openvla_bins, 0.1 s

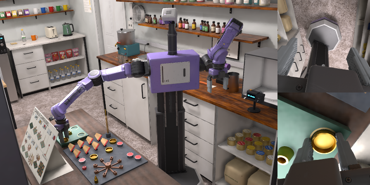R -483 302 1855, 7 92 39, -34 39 -86, 44. L 454 -23 1643, 6 92 38, -94 18 -29, 94. Base. Camera 987, -7 -92 -38

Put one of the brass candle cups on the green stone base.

128 128 128 128 128 128 158 128 128 128 128 128 128 255 128 128 128
